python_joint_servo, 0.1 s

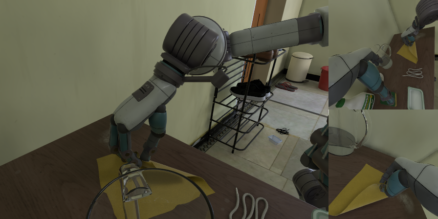R joints 109 17 -69 93 -134 81 -132, 824 134 850, 0 0 -100, 93 36 0, 0, tips 22 50 151, 29 69 153, 6 70 153. L joints 82 70 -12 131 74 -101 43, 588 368 1037, 0 0 -100, -100 0 0, 119, tips 21 13 152, 30 -130 154, 6 -130 154. Torso joints 280. Camera 816 510 1169, -9 -87 -48, -100 9 2
right.servo_j([1.904, 0.298, -1.210, 1.624, -2.336, 1.411, -2.308])
right.gripper.move(0.000)
right.move_thumb(0.022, 0.050, 0.151)
right.move_index(0.029, 0.069, 0.153)
right.move_middle(0.006, 0.070, 0.153)
left.servo_j([1.429, 1.229, -0.201, 2.287, 1.286, -1.762, 0.749])
left.gripper.move(0.119)
left.move_thumb(0.021, 0.013, 0.152)
left.move_index(0.030, -0.130, 0.154)
left.move_middle(0.006, -0.130, 0.154)
torso.move(0.280)

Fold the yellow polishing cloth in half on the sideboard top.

right.servo_j([1.919, 0.237, -1.227, 1.559, -2.405, 1.468, -2.186])
right.move_thumb(0.022, 0.053, 0.150)
right.move_index(0.029, 0.067, 0.152)
right.move_middle(0.006, 0.069, 0.153)
left.servo_j([1.428, 1.229, -0.200, 2.287, 1.287, -1.761, 0.749])
